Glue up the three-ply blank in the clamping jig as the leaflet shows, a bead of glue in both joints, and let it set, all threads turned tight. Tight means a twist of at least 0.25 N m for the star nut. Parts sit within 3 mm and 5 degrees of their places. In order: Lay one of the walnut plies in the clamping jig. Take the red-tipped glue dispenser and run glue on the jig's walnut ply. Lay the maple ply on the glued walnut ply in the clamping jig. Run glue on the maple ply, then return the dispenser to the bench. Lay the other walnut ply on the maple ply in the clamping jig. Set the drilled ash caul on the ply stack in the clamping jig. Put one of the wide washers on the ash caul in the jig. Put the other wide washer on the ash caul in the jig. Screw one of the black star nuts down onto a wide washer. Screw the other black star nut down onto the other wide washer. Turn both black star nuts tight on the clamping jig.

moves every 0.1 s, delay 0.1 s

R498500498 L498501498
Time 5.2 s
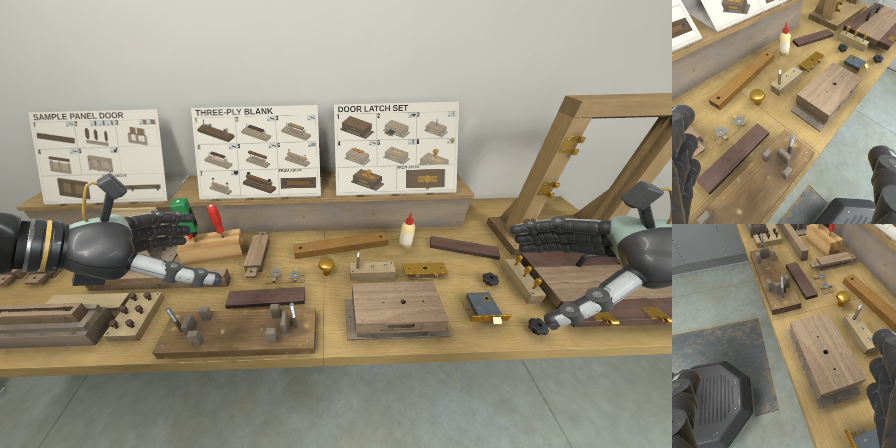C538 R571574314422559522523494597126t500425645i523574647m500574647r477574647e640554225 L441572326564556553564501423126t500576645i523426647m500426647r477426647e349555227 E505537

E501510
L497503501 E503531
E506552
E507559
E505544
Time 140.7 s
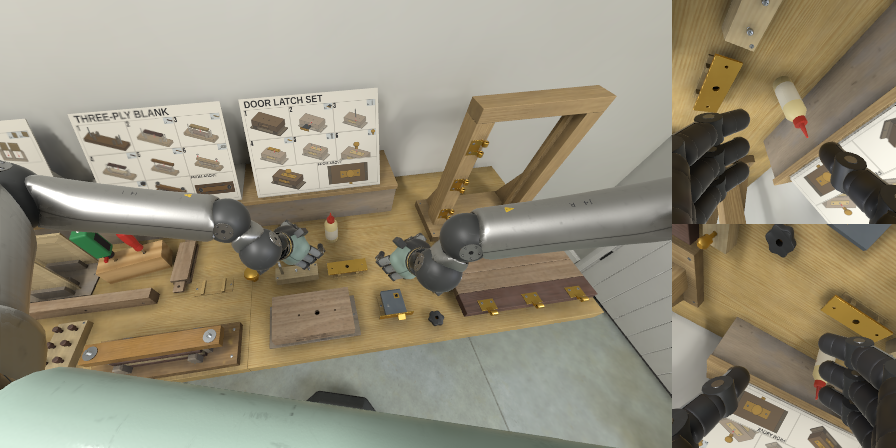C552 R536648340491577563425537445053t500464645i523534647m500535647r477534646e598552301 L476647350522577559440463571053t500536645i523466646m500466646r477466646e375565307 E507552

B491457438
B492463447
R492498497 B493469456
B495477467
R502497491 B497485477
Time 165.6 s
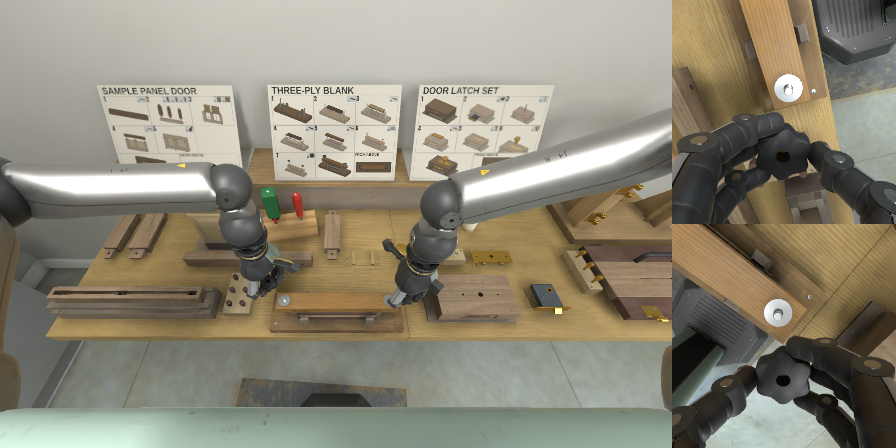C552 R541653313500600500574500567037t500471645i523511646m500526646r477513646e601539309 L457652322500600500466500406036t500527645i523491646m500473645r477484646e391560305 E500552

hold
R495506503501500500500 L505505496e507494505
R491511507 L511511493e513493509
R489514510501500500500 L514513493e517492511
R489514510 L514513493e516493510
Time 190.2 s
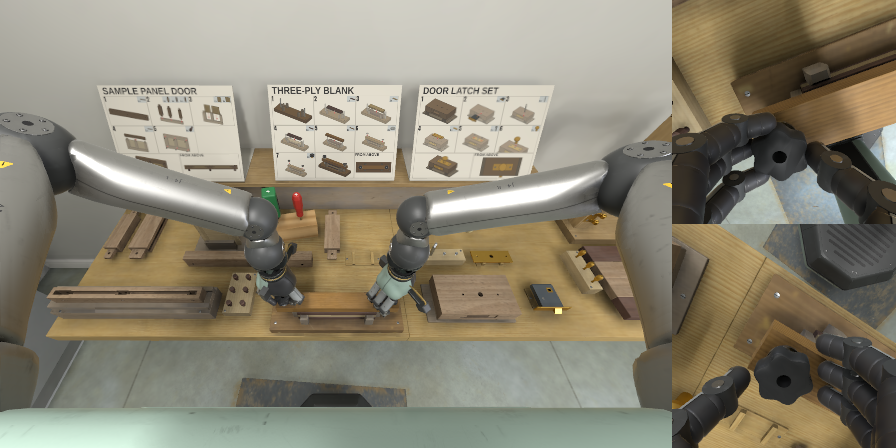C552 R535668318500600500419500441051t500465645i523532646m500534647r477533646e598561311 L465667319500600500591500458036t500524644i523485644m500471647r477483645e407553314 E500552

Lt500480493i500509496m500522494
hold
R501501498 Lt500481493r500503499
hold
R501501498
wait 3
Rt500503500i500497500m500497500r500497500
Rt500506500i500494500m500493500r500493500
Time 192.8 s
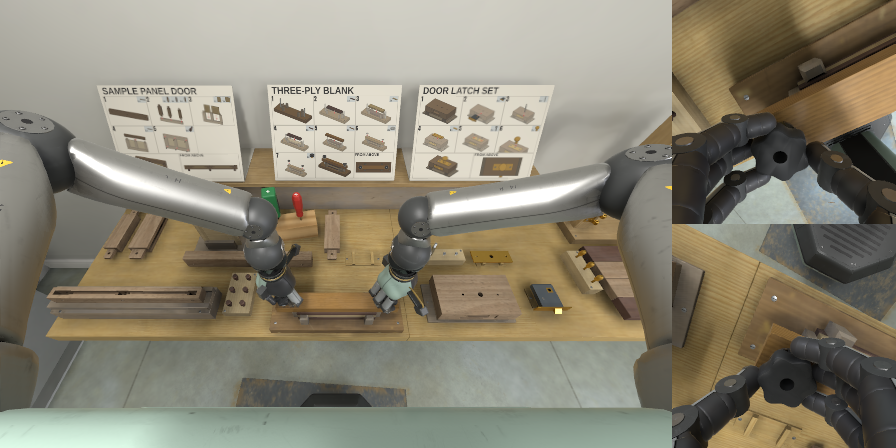C552 R535668318500600500412500453036t500475644i523514644m500528647r477519645e599561310 L465667318500600500584500445035t500525644i523485644m500471647r477484644e407552314 E500552

R498500497500513500500 L500501500501516500500
R498500497500513500500 L500501500500516500500
R498500497500513500500 L500501500500516500500t500482494m500520494r500500501
R498501497500511500500 L500501500501513500500
Ri500501500m500479494r500491497 L500501500501508500500
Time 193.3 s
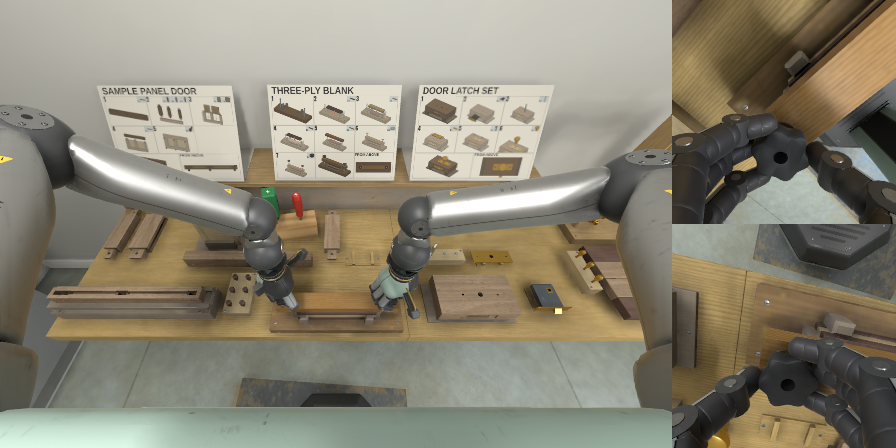C552 R535668318500600500404500473036t500475644i523513643m500529647r477520645e599563310 L465667318500600500566500425035t500525645i523486643m500472647r477484645e407551314 E500552

hold
Ri500499500m500480495 L500501500500502500500
Li500509496r500498500
Lt500483495
R498500498501505500500
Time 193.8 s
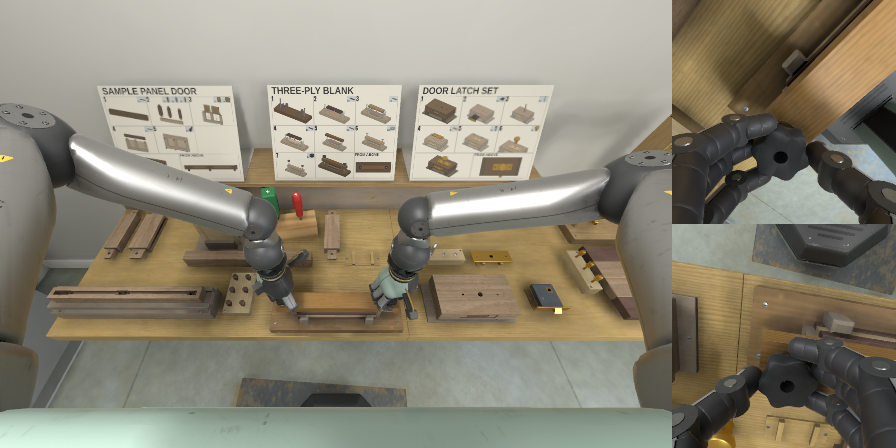C552 R535668318500600500403500476035t500475644i523512643m500528647r477520645e599563310 L465667319500600500564500423035t500525645i523486643m500472647r477484645e408550314 E500552

R498501497501511500500e499497501 Lr500499500
R499501497500514500500
R499501498500514500500 Lt500481494r500501500
R499501499500513500500
R499501500500513500500
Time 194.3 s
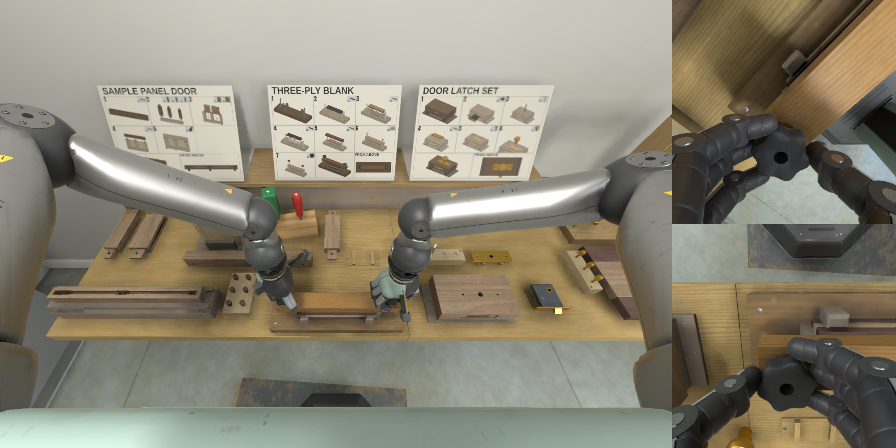C552 R535668317500600500400500494034t500475644i523512643m500527647r477522645e600564310 L465667319500600500564500423036t500525645i523486643m500472647r477483645e408550314 E500552

R500501501500510500500
R500501501501506500500t500522492m500482495r500486496
hold
hold
R500501500500500500500
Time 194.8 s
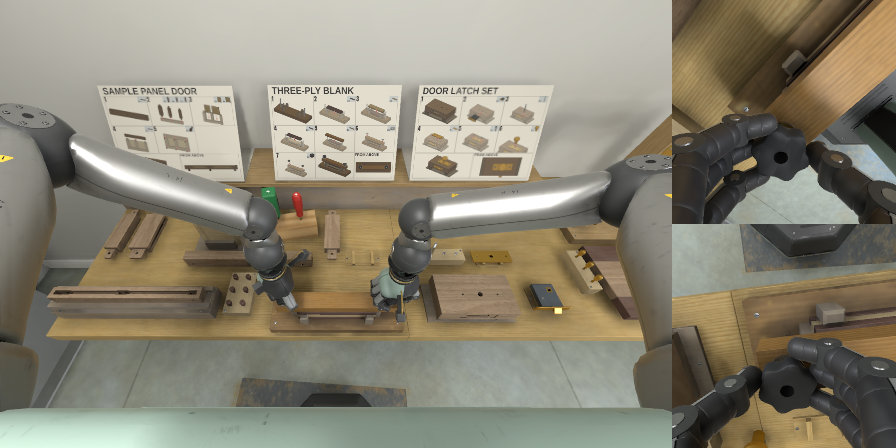C552 R535668317500600500400500504034t500475644i523512643m500527647r477523646e600564310 L465667319500600500564500423036t500525645i523486643m500472647r477483645e408550315 E500552

hold
hold
hold
R500501499500500500500
hold
hold
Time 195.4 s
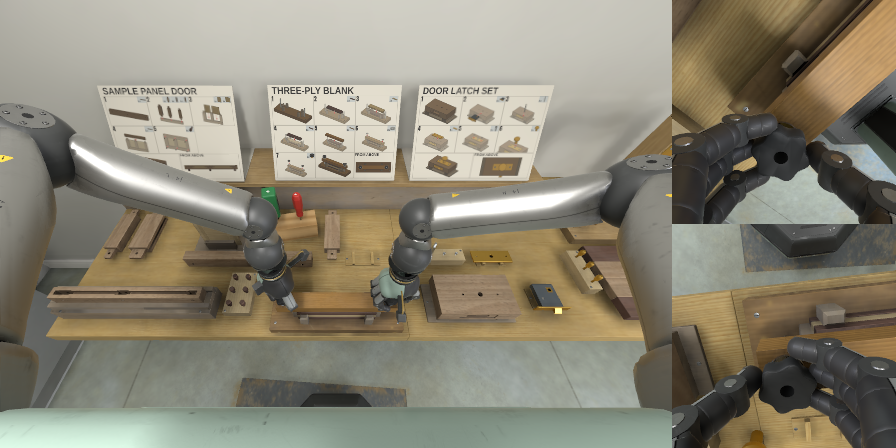C552 R535668317499600500400499503034t500475644i523512643m500527647r477523646e600564310 L465667319500600500564500423036t500525645i523486643m500472647r477483645e408550314 E500552

hold
Rt500520493m500483495 Lt500483495i500508497m500519495
R500501500500502500500t500510497m500492498r500493498 Lt500492498i500504499m500509498
R500501501500503499500t500499500m500500501r500500501 Lt500500499i500500501m500500501r500499500
R500501502500503499500i500501500m500501500r500501500 L501501500t500501500i500499500m500499500
hold
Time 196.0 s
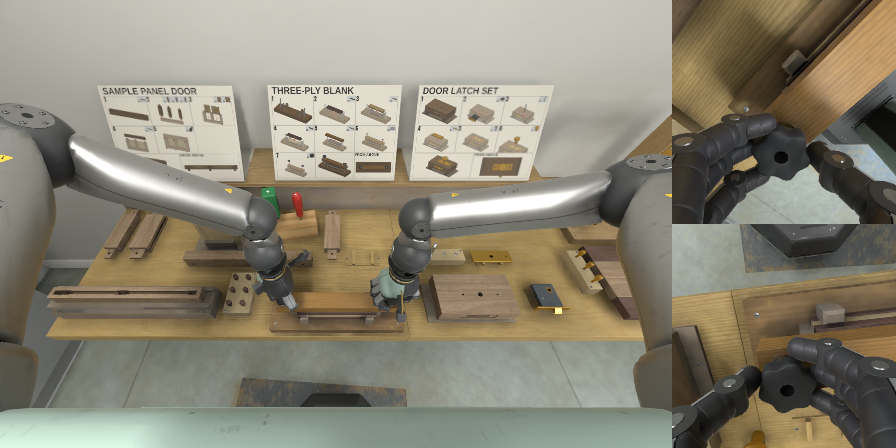C552 R535668317500600500400500504038t500473644i523512643m500529648r477524646e600564310 L465667319500600500564500423038t500527645i523485644m500471648r477483645e408550314 E500552

Rt500500499i500502500m500500499r500501499 Lt500501500i500499499m500499499r500498500
Rt500499500i500503501m500500499r500502500 Li500498500m500499500r500497500
Rt500495500i500507501m500504499r500505500 Lt500505500i500493501m500495500r500492501
Rt500490500i500516502m500508499r500509500 Lt500509500i500484502m500493500r500483501
Rt500489501i500519503m500508500r500509501 Lt500510500i500483503m500492500r500479501
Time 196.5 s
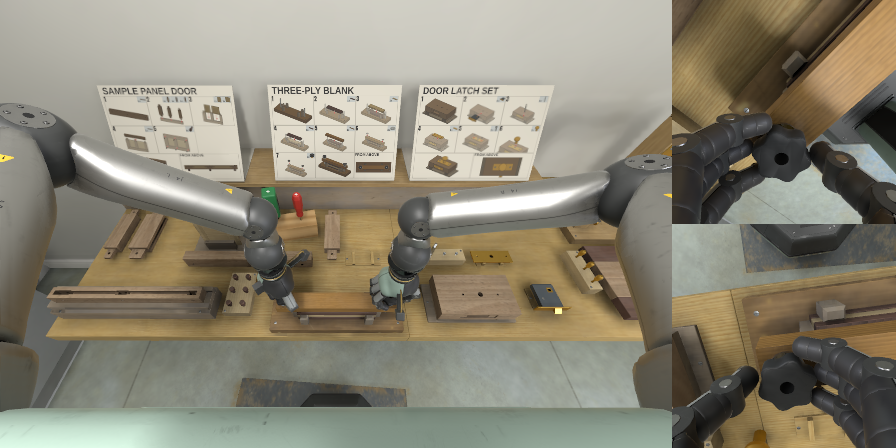C552 R535668317500600500400500505044t500470644i523517644m500532647r477528646e600564310 L465667319500600500563500422045t500530645i523480644m500467647r477478646e408550314 E500552

Rt500494501i500515502m500504500 Lt500507500m500495500r500488501
Ri500509501m500501500 Lt500503500i500493501m500499499r500496500
Rm500499500r500502500 Lr500501500
Lm500502500
hold
Ri500501500 Lm500501500
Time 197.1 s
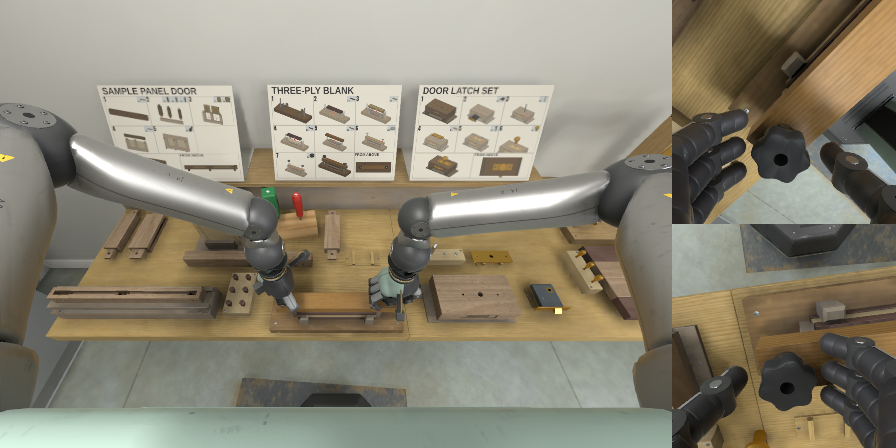C552 R535668317500600500400500505056t500463645i523535646m500537647r477536647e600564309 L465667319500600500563500422056t500537645i523465646m500464647r477464646e408550314 E500552

R500500499
R500494499 L499494499
R500485499 L499485499
R501478500502499500500 L499479500501498500500
R504476502503497500500 L498477502502496500500
R513475508507490499500 L493476508505489499500
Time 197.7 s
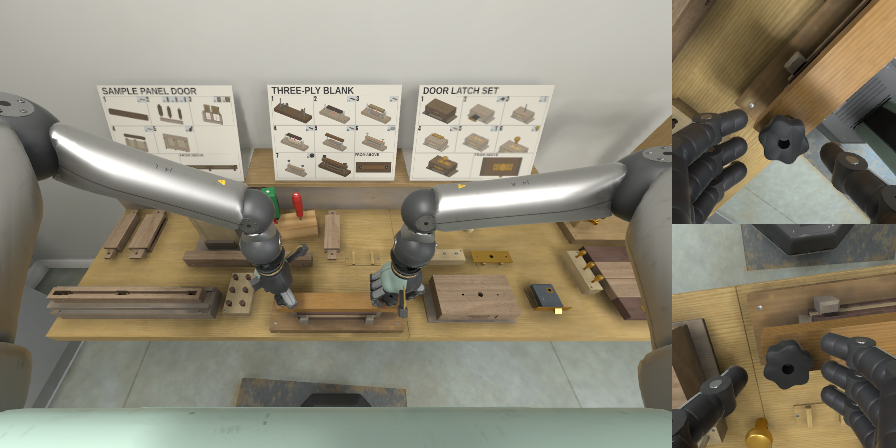C552 R536661317500600502400500504056t500463645i523536646m500537647r477536646e601561309 L465660319500600501564501423055t500537645i523464646m500464647r477464646e407547313 E500552

R525476515513481498500 L488477516509480497500
R533478521517472495500 L484479521513472495500
R537480523517466492500e532480477 L482482522515467494500
R538484524515466489500 L482485522515466492500
R536489524512468488500 L484489521514469490500
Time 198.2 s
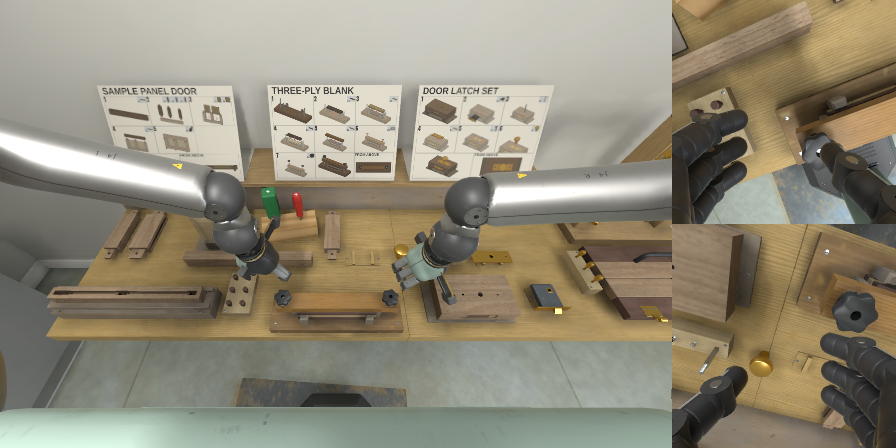C552 R551648328501596528409512461056t500463645i523536646m500537647r477536646e615552300 L457649330502597523592507462055t500537645i523464646m500464647r477464646e395541307 E500552

R532493521509473488500 L485493519512474490500e481501486
R525497516505482491500 L487496515509482493500
R516500510503490495500 L492498510506489496500
R506500504501496498500
hold
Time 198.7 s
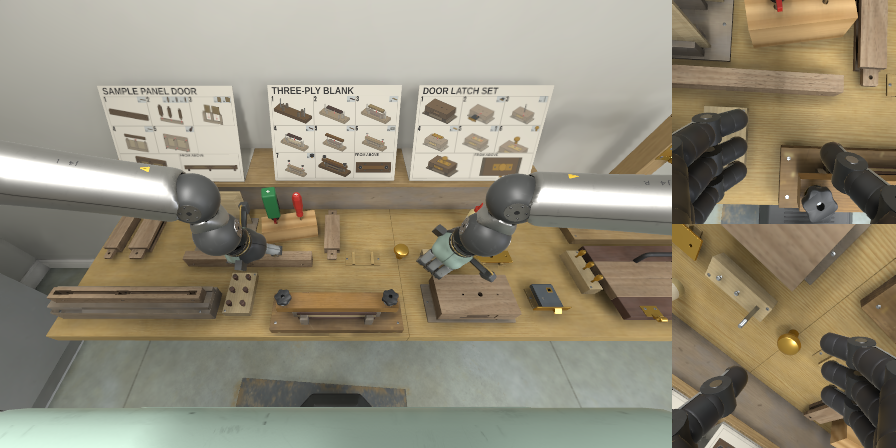C552 R565645338503592540432531434056t500463645i523536646m500536647r477536646e626550289 L451645339503592540600497498055t500537645i523464646m500464647r477464646e386542300 E500552

hold
hold
L499501499500500499500
hold
hold
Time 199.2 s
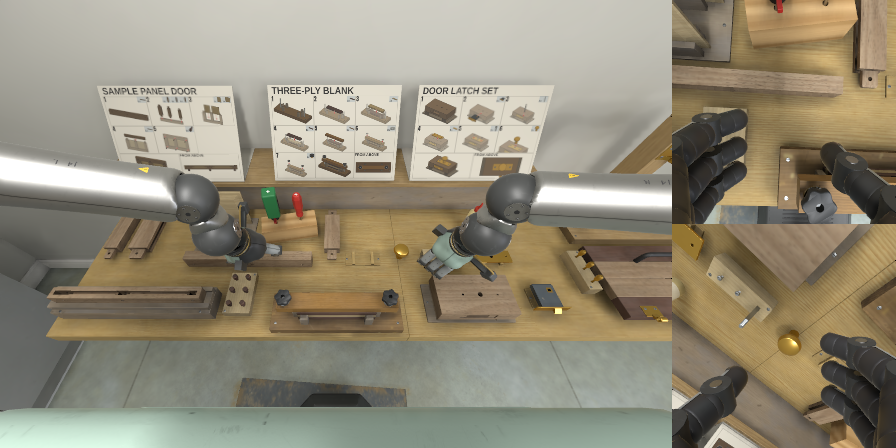C552 R564645338504592540432531434056t500463645i523536646m500536647r477536646e626550289 L451645339504592540600497498055t500537645i523464646m500464647r477464646e385542300 E500552

R499501499
R499501499
hold
hold
hold
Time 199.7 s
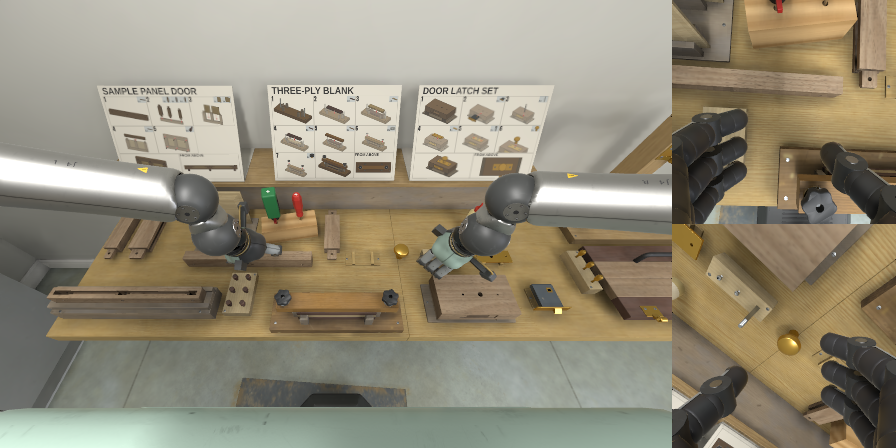C552 R564645338504592540432531434056t500463645i523536646m500536647r477536646e626550289 L451645339504592540600497498055t500537645i523464646m500464647r477464646e385542300 E500552

hold
hold
hold
hold
hold
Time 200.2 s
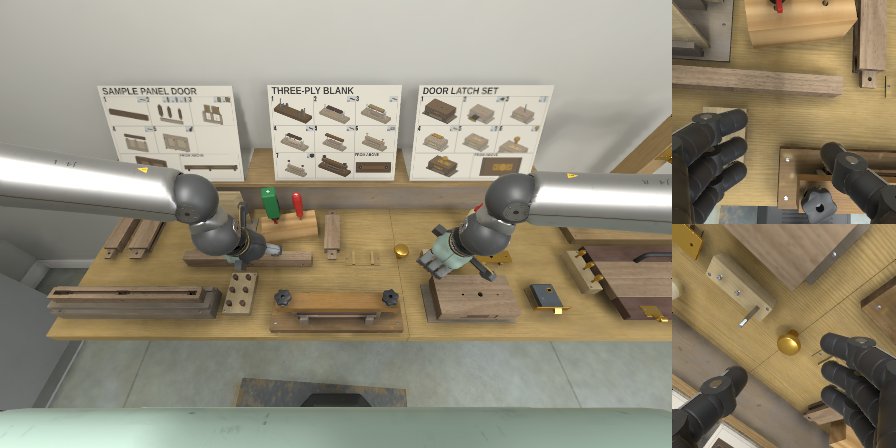C552 R564645338504592540432531434056t500463645i523536646m500536647r477536646e626550289 L451645339504592540600497498055t500537645i523464646m500464647r477464646e385542300 E500552

hold
hold
hold
hold
hold
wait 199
done
